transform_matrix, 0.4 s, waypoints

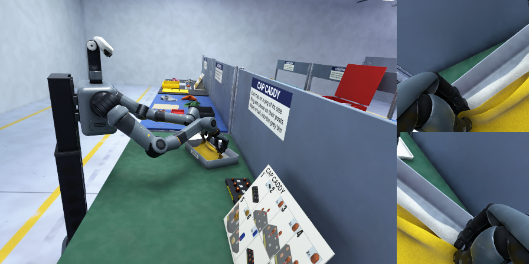R 719 -198 79, 0 1 -100, 100 2 0, 0, tips 18 40 122, 24 57 125, 6 53 125, -14 43 56. L 716 -11 76, 0 0 -100, -100 -3 0, 0, tips 18 -41 121, 24 -58 124, 6 -53 123, -14 -43 57. Base. Camera -12 -1338 665, 42 84 -33, 90 -43 6
right matrix: -0.023 1.000 -0.003 0.719 1.000 0.023 0.007 -0.198 0.007 -0.003 -1.000 0.079; gripper: 0.000; thumb: 0.018 0.040 0.122; index: 0.024 0.057 0.125; middle: 0.006 0.053 0.125; ring: -0.014 0.043 0.056
left matrix: 0.028 -1.000 -0.003 0.716 -1.000 -0.028 0.001 -0.011 -0.001 0.003 -1.000 0.076; gripper: 0.000; thumb: 0.018 -0.041 0.121; index: 0.024 -0.058 0.124; middle: 0.006 -0.053 0.123; ring: -0.014 -0.043 0.057
base: 0.000 0.000 0.000

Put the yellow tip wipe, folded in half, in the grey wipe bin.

right matrix: -0.023 1.000 0.000 0.731 1.000 0.023 -0.002 -0.198 -0.002 0.000 -1.000 0.062; thumb: 0.021 0.065 0.110; index: 0.023 0.041 0.118; middle: 0.006 0.039 0.116; ring: -0.013 0.043 0.056
left matrix: 0.020 -1.000 -0.004 0.727 -1.000 -0.020 0.002 -0.012 -0.002 0.004 -1.000 0.060; thumb: 0.021 -0.065 0.110; index: 0.024 -0.043 0.118; middle: 0.006 -0.041 0.117; ring: -0.013 -0.042 0.057
